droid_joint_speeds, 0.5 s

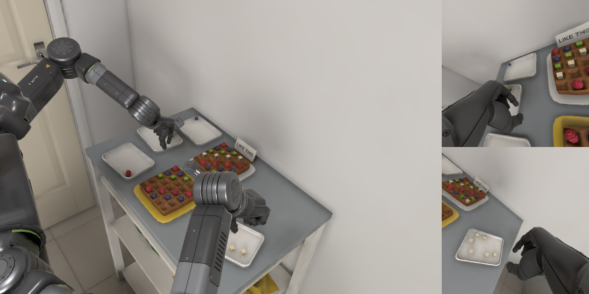R joints 111 66 -83 111 -98 77 -144, 492 -282 174, 0 0 -100, 98 18 0, 12, tips 15 27 125, 15 66 126, 6 44 74, -10 40 66, -22 39 60. L joints 120 36 -116 108 71 -87 112, 520 198 63, 0 1 -100, -76 -65 0, 8, tips 15 -31 124, 15 -63 126, 7 -44 74, -10 -40 66, -21 -39 60. Torso joints 235. Base. Camera 145 -672 827, 44 63 -63, 85 -53 6

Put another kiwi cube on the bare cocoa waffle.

[0.00, 0.00, 0.00, 0.00, 0.00, 0.00, 0.00, 0.87, 0.000, 0.000, 0.000, 0.000, 0.000, 0.000, 0.000, 0.000, 0.000, 0.000, 0.000, 0.000, 0.000, 0.000, 0.000, -0.11, -0.03, -0.05, -0.58, 0.12, -0.15, 0.13, 0.92, 0.000, 0.000, 0.000, 0.000, 0.000, 0.000, 0.000, 0.000, 0.000, 0.000, 0.000, 0.000, 0.000, 0.000, 0.000, -0.001, 0.000, 0.000, 0.000]
